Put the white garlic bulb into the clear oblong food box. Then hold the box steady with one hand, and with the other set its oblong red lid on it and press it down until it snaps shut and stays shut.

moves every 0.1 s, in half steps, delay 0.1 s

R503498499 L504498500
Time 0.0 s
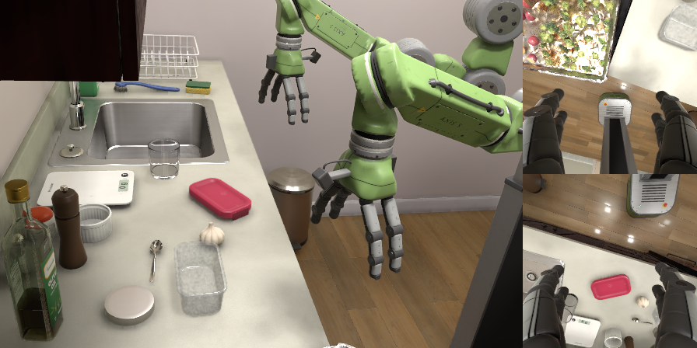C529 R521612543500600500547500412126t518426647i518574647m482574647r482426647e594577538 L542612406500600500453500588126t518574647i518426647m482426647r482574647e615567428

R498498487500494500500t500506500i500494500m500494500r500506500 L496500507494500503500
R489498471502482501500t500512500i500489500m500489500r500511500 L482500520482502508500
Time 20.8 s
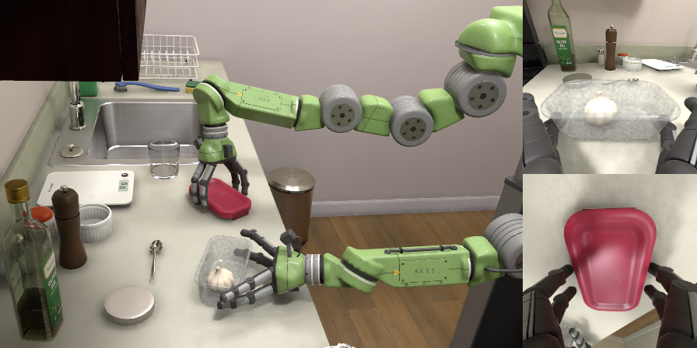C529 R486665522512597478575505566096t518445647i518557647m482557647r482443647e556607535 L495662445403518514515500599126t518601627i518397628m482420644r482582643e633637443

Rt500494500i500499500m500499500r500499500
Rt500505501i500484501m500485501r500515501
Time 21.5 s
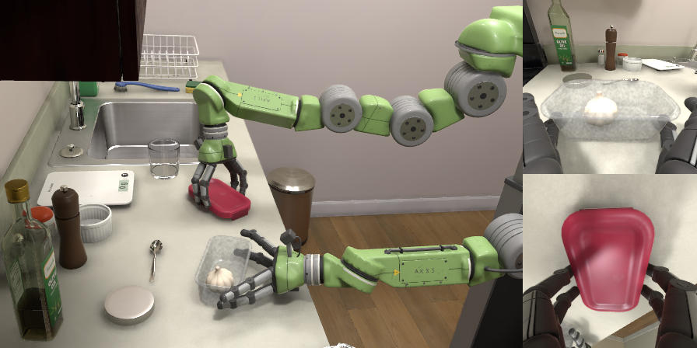C529 R486665522512597478575505566091t518446647i518553647m482553647r482445647e556607535 L495662445403518514515500599126t518601627i518397628m482420644r482582643e633637443

R505452491
R507432467499506502500
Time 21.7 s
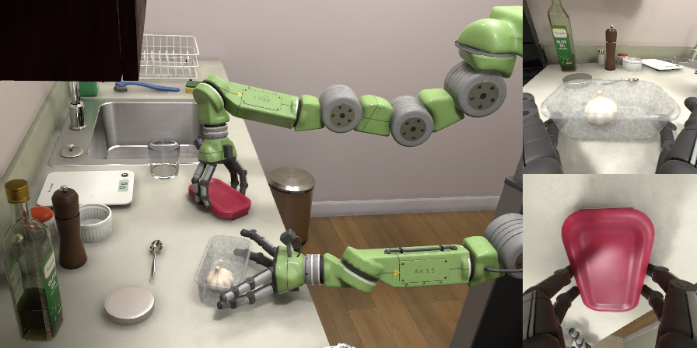C529 R487664522513597478575505566091t518446647i518553647m482553647r482445647e556607535 L495662445403518514515500599126t518601627i518397628m482420644r482582643e633637443

R511428440497512501500
R513438414497522501500
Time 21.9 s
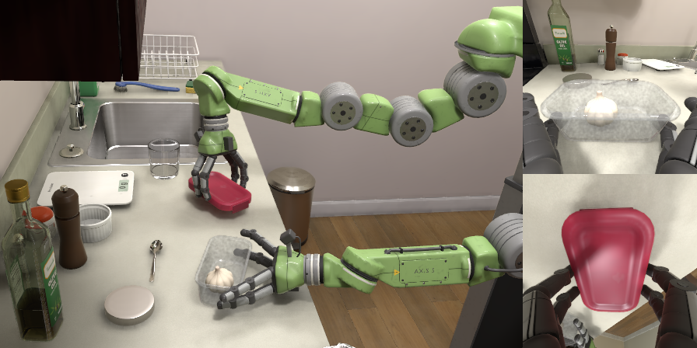C529 R487656518511597477577506564091t518446647i518553647m482553647r482445647e557604532 L495662445403518514514500599126t518601627i518397628m482420644r482582643e633637443

R516454397496530500500
R518466389494536499500
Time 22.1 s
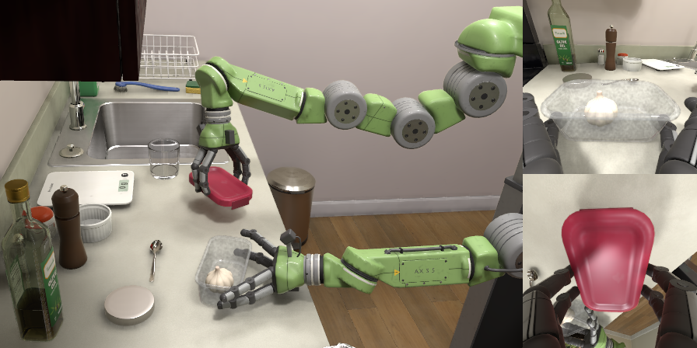C529 R488650508509597475582507557091t518446647i518553647m482553647r482445647e559605528 L495662445403517514514500599126t518601627i518397628m482420644r482582643e632637443

R516468388494536499500
R515470387493536501500
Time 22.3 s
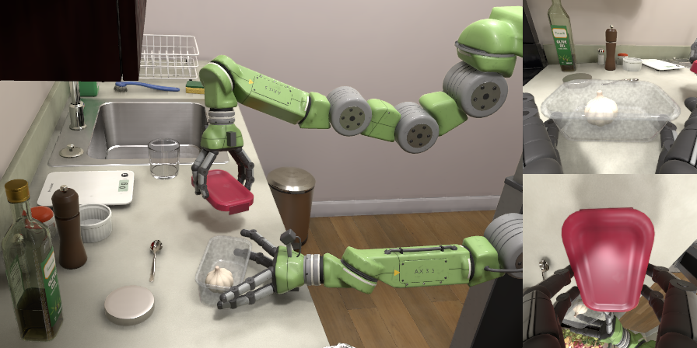C529 R489646497505596472589508545091t518446647i518553647m482553647r482445647e560607523 L495662445403517514515500599126t518601627i518397628m482420644r482582643e632637443

R513474386493536501500
R514482384493536501500
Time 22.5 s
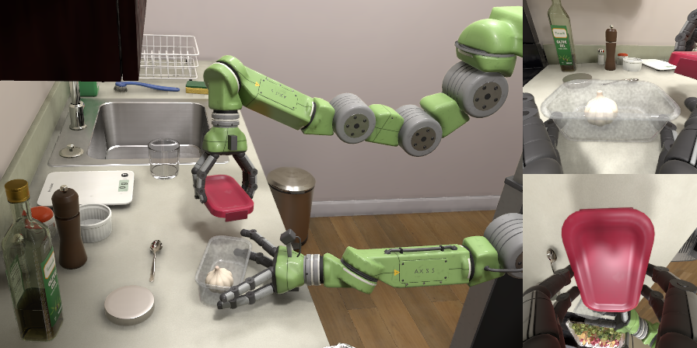C529 R490643485501595470594509533091t518446647i518553647m482553647r482445647e561610517 L495662445403517514514500599126t518601627i518397628m482420644r482582643e632636443

R511488385493536501500
R510492382493536501500
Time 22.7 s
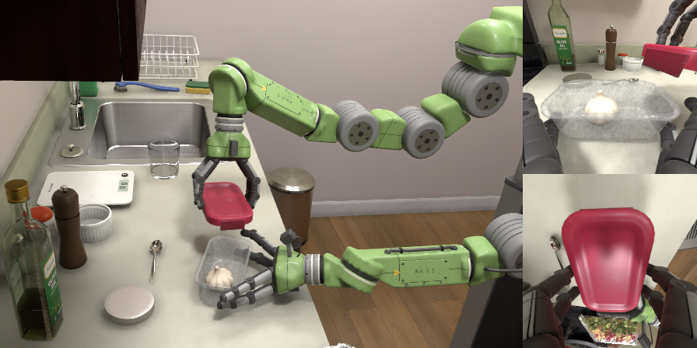C529 R491642473497595468597510521091t518446647i518553647m482553647r482445647e562612512 L495662445403517514514500599126t518601627i518397628m482420644r482582643e632636443

R509496384495536502500
R511502389495534502500
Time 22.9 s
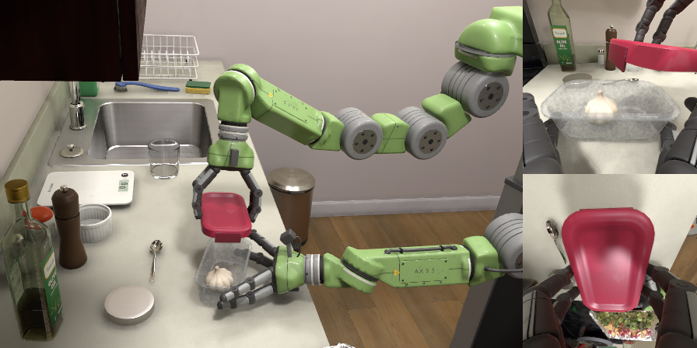C529 R491642464494594467599510511091t518446647i518553647m482553647r482445647e562612509 L495662445403517514514500599126t518601627i518397628m482420644r482582643e632636443

R512506404495532502500
R516514447495526502500
